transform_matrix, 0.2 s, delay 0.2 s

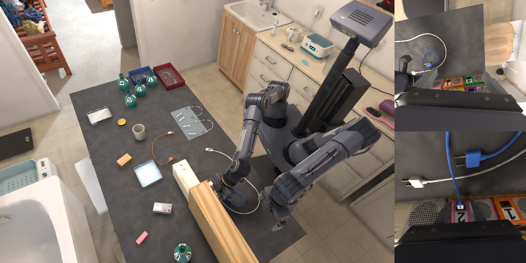R 592 261 46, 55 15 -82, -25 97 0, 45. L 435 432 220, 0 0 -100, 0 100 0, 110. Base. Camera 809 653 1093, -19 -60 -78, -96 26 4
right matrix: -0.794 -0.253 0.553 0.592 -0.206 0.968 0.146 0.261 -0.572 0.002 -0.820 0.046; gripper: 0.045
left matrix: -1.000 0.000 -0.002 0.435 0.000 1.000 -0.002 0.432 0.002 -0.002 -1.000 0.220; gripper: 0.110
base: 0.000 0.000 0.000

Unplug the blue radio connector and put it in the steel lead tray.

right matrix: -0.793 -0.252 0.555 0.592 -0.206 0.968 0.146 0.262 -0.574 0.002 -0.819 0.046; gripper: 0.008
left matrix: -1.000 0.000 -0.001 0.435 0.000 1.000 -0.001 0.432 0.001 -0.001 -1.000 0.220
